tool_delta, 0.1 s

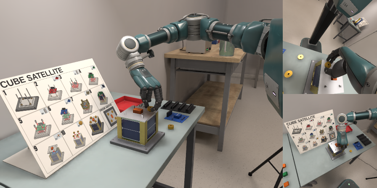R 30 294 759, 0 100 1, 68 1 -73, 22, tips 16 28 125, 24 66 125, 7 64 125, -10 42 56, -22 42 51. Base. Camera 420, 0 31 95, 100 1 0

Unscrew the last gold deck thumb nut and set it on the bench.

R500499500499499560499t500501500i500499500r500500500l501499500
